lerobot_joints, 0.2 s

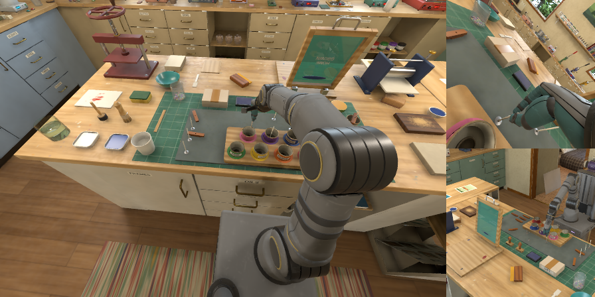R joints -12 12 -3 105 0 26 1, 538 91 79, -1 0 -100, 99 14 0, 0, tips 13 30 105, 14 44 105, 5 37 61. Torso joints 470. Base. Head 6 54. Camera 12 166 572, 58 6 -81, 10 -99 0
{"j1.pos": -11.8, "j2.pos": 12.4, "j3.pos": -2.7, "j4.pos": 104.7, "j5.pos": -0.2, "j6.pos": 26.2, "j7.pos": 1.5, "grip.pos": 0, "thumb_x.pos": 13.1, "thumb_y.pos": 29.7, "thumb_z.pos": 104.7, "index_x.pos": 13.9, "index_y.pos": 43.5, "index_z.pos": 105.3, "middle_x.pos": 5.3, "middle_y.pos": 37.0, "middle_z.pos": 61.3, "t1.pos": 469.8, "forward.pos": 0.0, "left.pos": 0.0, "turn_left.pos": 0.0, "pan.pos": 5.8, "tilt.pos": 54.5}

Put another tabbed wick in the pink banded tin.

{"j1.pos": -11.8, "j2.pos": 12.4, "j3.pos": -2.7, "j4.pos": 104.7, "j5.pos": -0.2, "j6.pos": 26.2, "j7.pos": 1.5, "grip.pos": 0, "thumb_x.pos": 13.1, "thumb_y.pos": 31.8, "thumb_z.pos": 103.7, "index_x.pos": 13.8, "index_y.pos": 42.3, "index_z.pos": 104.8, "middle_x.pos": 5.3, "middle_y.pos": 37.0, "middle_z.pos": 60.5, "t1.pos": 469.8, "forward.pos": 0.0, "left.pos": -0.1, "turn_left.pos": 0.0, "pan.pos": 5.8, "tilt.pos": 54.5}
